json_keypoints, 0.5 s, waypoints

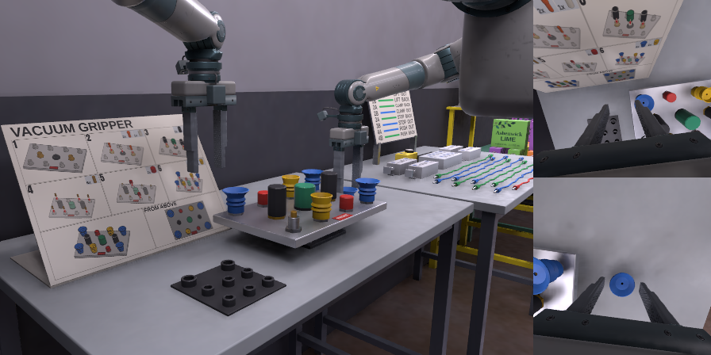R 527 -243 56, 0 -1 -100, 0 -100 1, 80. L 568 231 177, 0 0 -100, 1 -100 0, 59. Base. Camera -118 797 340, 66 -72 -21, -74 -68 0
{"right": {"points": [527.1, -242.7, 175.9, 526.7, -193.7, 55.6, 526.9, -293.3, 56.2]}, "left": {"points": [567.9, 230.4, 297.4, 568.0, 190.8, 177.3, 567.5, 270.3, 177.5]}, "base": [0.0, 0.0, 0.000]}

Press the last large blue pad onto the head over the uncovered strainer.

{"right": {"points": [527.0, -242.3, 154.7, 526.8, -193.3, 34.4, 527.1, -292.8, 35.0]}, "left": {"points": [567.8, 230.3, 297.4, 568.0, 190.7, 177.3, 567.5, 270.2, 177.5]}}
